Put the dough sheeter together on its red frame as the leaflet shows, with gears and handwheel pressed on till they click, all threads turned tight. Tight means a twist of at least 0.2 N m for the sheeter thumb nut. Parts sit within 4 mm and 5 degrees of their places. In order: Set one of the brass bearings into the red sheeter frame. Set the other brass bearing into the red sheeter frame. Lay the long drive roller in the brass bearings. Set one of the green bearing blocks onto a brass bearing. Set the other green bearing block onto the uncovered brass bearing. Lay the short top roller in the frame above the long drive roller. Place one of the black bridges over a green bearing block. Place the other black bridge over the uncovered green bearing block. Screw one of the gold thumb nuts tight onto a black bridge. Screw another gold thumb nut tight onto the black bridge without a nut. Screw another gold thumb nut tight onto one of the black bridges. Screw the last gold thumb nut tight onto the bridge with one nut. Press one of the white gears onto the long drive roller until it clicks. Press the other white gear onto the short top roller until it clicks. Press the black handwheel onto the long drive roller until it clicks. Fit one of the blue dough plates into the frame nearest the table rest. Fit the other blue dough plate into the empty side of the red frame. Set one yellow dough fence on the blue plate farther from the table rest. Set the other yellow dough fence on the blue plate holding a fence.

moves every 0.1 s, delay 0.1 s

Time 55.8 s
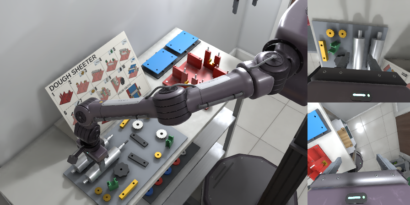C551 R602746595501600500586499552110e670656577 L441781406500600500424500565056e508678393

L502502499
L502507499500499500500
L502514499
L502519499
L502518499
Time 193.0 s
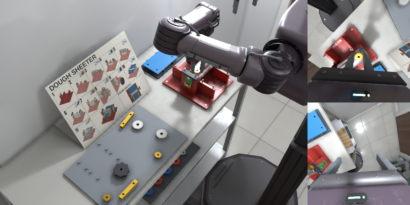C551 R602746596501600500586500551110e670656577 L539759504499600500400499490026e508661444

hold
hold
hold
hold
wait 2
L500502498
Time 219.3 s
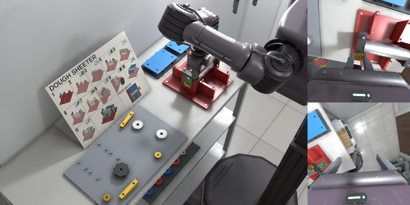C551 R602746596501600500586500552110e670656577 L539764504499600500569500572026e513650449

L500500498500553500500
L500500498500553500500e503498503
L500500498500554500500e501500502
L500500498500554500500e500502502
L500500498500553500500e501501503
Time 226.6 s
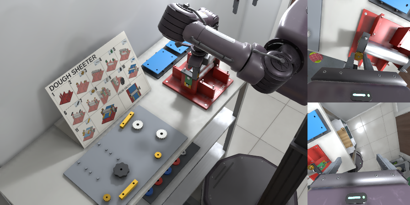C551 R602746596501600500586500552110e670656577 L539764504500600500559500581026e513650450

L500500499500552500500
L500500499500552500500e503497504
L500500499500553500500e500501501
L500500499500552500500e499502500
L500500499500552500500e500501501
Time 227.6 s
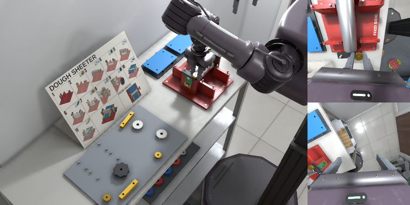C551 R602746596501600500586500552110e670656577 L539765504500600501552500414026e515647450

L500500499500543500500
L501499499500520500500
hold
L501499498500502500500
hold
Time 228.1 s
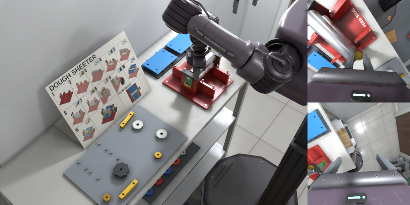C551 R602746596501600500586500552110e670656577 L539765504500600500507500400026e515647451

L501499498500502500516
hold
hold
hold
hold
L499500499
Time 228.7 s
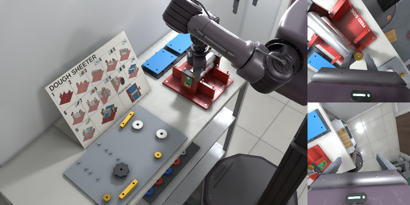C551 R602746596500600500586500551110e670656577 L539764504500600500505500400042e515647451

L499497499
L500493499
L497488494500496500500
L492484485500490500500
L485486476500481500500e484505467
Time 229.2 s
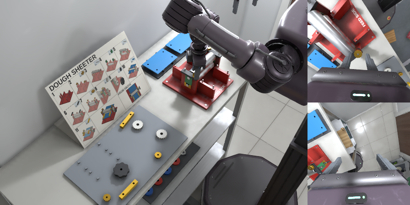C551 R602746596501600500586500552110e670656577 L537760501500600500512500401042e514644446

L479493468500469500500e480513458
L475499463500461500500e483515455
L474501463500459500500e486519453
L475502463500459500500e490519454
L476504463500459500500e493523453
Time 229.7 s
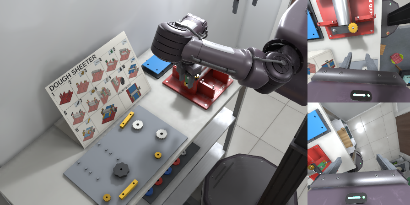C551 R602746596501600500586500552110e670656577 L524759483501600501573500432042e506653420

L476504463500459500500e498522455
L475505463499459500500
L475506463499459500500
L476506463500459501500
L476506464500459501500
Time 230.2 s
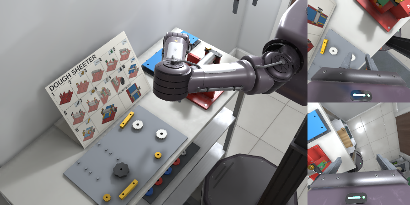C551 R602746596501600500586500551110e670656577 L510762463500600501600500503042e508662395

L476506464500460500500
L476507464500460500500
L476507464500459500500
L476507464499459500500
L475507464499460501500
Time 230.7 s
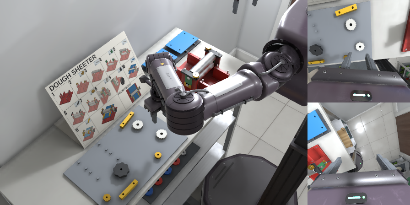C551 R602746596501600500586500552110e670656577 L497766444500600500568500573042e516670377

L476508465500460501500
L476508465500459500500
L476508464500459500500
L476508464500459500500
L477508465499460500500
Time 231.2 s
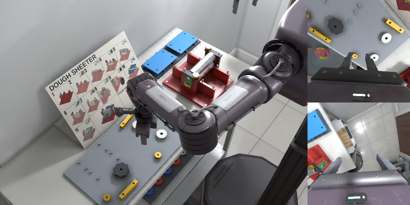C551 R602746595501600500586499552110e670656577 L483771424500600500497500600042e524675368

L477508466499460501500
L476509465500459501500
L476509465500459501500
L477509465500459500500
L477509465500459500500
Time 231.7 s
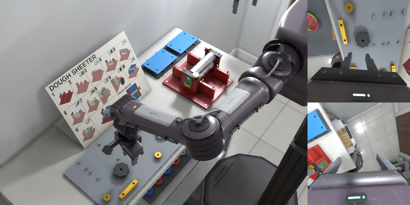C551 R602746595501600500586499552110e670656577 L470776405500600500427500569042e525676366

L477510466499460500500
L477510466499460501500
L477511466500460501500
L478511467500460500500
L481511471500465500500
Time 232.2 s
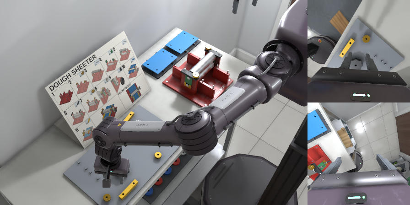C551 R602746595501600500586499552110e670656577 L457782386501600500400501499042e520677372

L485511477499474501500
L491509485499485501500
L497506493500494500500
L500503498500498500500
hold
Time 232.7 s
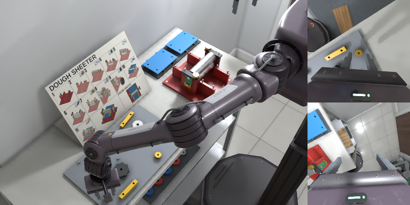C551 R602746595501600500586499552110e670656577 L452787379501600500404501472042e516679377

hold
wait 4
L502499500
L503498501
L503498501
hold
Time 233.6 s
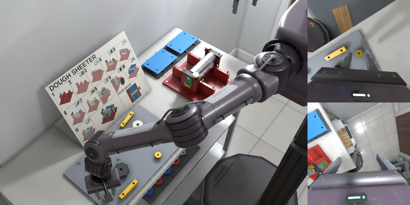C551 R602746595501600500586499552110e670656577 L452787379500600500404500472042e517679377

L502499500
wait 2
L501501500
L501505499
L502509499501500501500
L501511500
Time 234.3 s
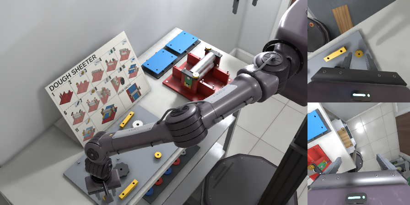C551 R602746595501600500586499552110e670656577 L452790379500600500404500472042e516680377

L501509500
L501506500
hold
hold
hold
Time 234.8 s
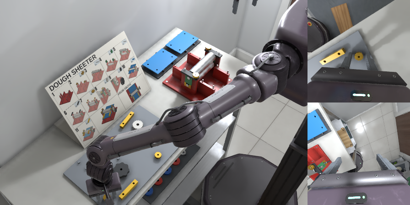C551 R602746595501600500586499552110e670656577 L452793379500600500404500472042e516681379

L502499500
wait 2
L501499500499500500460
L501498500499499500460
L501498500500499500460
L501499500500500500500
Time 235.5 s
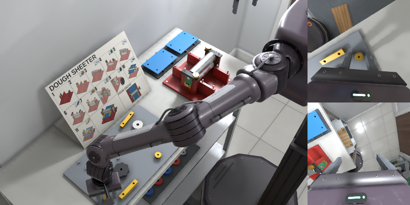C551 R602746595501600500586499551110e670656577 L452793379500600500404500471042e515681379

hold
L502499500500500500470
hold
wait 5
L502494502
L505490505
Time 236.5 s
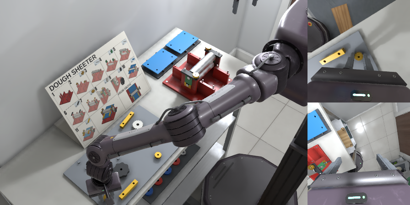C551 R602746595501600500586499552110e670656577 L452793379500600500404500471026e516681379

L511486514500501500500
L519484523500502500500
L525482532500502500500
L530482538500503500500
L531482542500504500500
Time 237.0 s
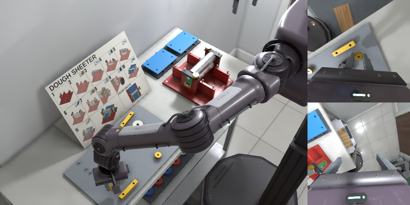C551 R602746595501600500586499552110e670656577 L460785390500600500403500474026e522677369

L532483543500504500500
L532485542501503499500
L532485542501503499500
L532485542500504500500
L532486542500504500500
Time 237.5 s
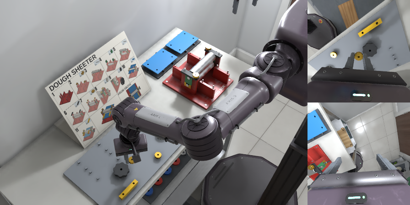C551 R602746595501600500586499551110e670656577 L477777414500600500402500481026e525676367

L532486543500504499500
L532486542500503499500
L532486542500503500500e484497518
L533487542500504500500e482495521
L532487542501504500500e480495526
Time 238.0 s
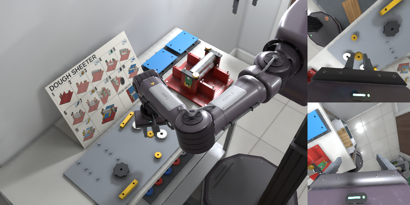C551 R602746596501600500586499552110e670656577 L494769437499600499401499487026e518675374

L532488542500504499500e479496530
L532488542500503499500e479496535
L532488542500503500500e480493540
Re498499500 L532488542501504500500e481487545
L533488542501504500500e484482550
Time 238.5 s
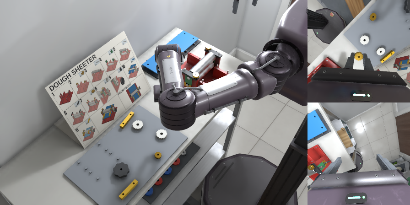C551 R602746596501600500586499552110e670657577 L511763461500600499400500494026e508671394

L533488542500504500500e487481555
L533490542500504499500e492481557
L532490542500503499500e497481557
L531489542501503500500e502484555
L531490542501504500500e508483556
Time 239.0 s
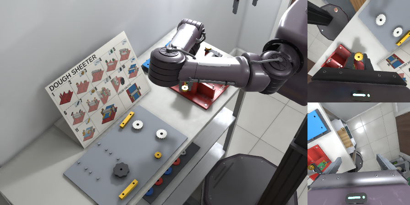C551 R602746596501600500586499552110e670656577 L529758485500600499400500501026e504661424

L532491542500504500500e512485556
L532491542500503500500e514492552
L533492542501503500500e517498549
L532493542501504500500e520500547
L532494541501504500500e526494546
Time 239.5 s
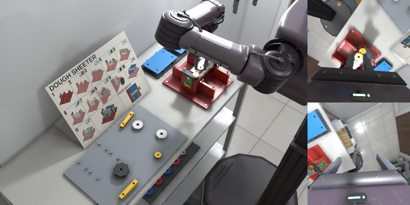C551 R602746596501600500586499551110e670656577 L546753509500600499400500508026e513656453

L532496541500504499500e531489544
L531498541500504500500e533495542
L530501540501503500500e532506539
L528505537501503500500e531510534
L520511527e525512526
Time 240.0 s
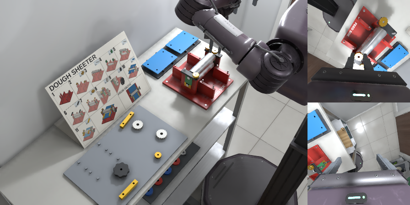C551 R602746596501600500586500551110e670656577 L563753532500600499401500515026e530655475

L513515515501502500500e517511517
L506512506
L501507500
L499503498
hold
